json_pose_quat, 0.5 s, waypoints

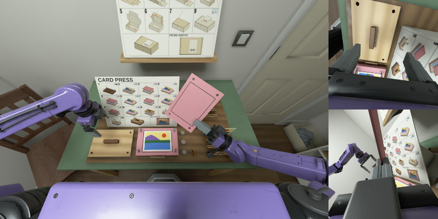R 368 -144 212, 55 81 23, 74 -34 -58, 3. L 375 299 177, 0 0 -100, 100 0 0, 94. Base. Head 0 57. Camera 120 0 704, 54 0 -84, 0 -100 0
{"right": {"position": [0.368, -0.144, 0.212], "rotation": [0.566, -0.613, -0.104, -0.540], "gripper": 0.003}, "left": {"position": [0.375, 0.299, 0.177], "rotation": [0.001, -0.708, -0.706, 0.001], "gripper": 0.094}, "base": [0.000, 0.000, 0.000], "head": [0.001, 1.000]}

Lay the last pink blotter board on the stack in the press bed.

{"right": {"position": [0.323, -0.038, 0.152], "rotation": [0.570, -0.582, 0.191, -0.547], "gripper": 0.000}}
